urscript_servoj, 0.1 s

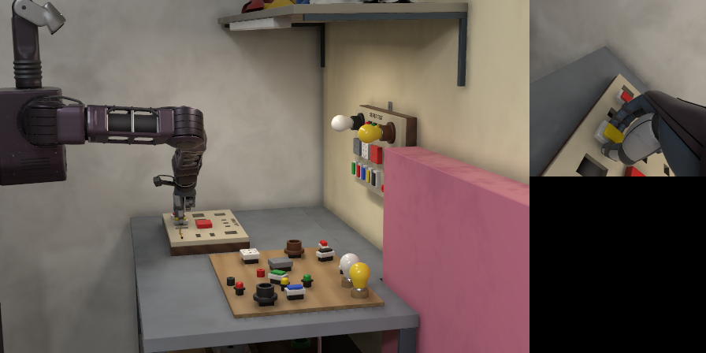R joints 88 12 -117 92 82 -25 6, 458 124 53, 0 0 -100, 21 98 0, 20, tips 13 22 105, 20 54 106, 6 54 106, -8 36 47, -18 35 43. Torso joints 707. Base. Camera -125 -1904 564, 38 91 -18, 92 -39 -2
servoj([1.5420, 0.2097, -2.0466, 1.6007, 1.4349, -0.4446, 0.1133])
rq_move(193)
set_thumb([0.013, 0.022, 0.105])
set_index([0.020, 0.054, 0.106])
set_middle([0.006, 0.054, 0.106])
set_ring([-0.008, 0.036, 0.047])
set_little([-0.018, 0.035, 0.043])
set_torso([0.707])
set_base([0.000, 0.000, 0.0000])

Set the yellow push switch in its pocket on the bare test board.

servoj([1.5417, 0.2108, -2.0477, 1.6028, 1.4308, -0.4448, 0.1170])
rq_move(240)
set_thumb([0.014, 0.030, 0.103])
set_index([0.020, 0.050, 0.105])
set_middle([0.005, 0.050, 0.104])
set_ring([-0.009, 0.037, 0.047])
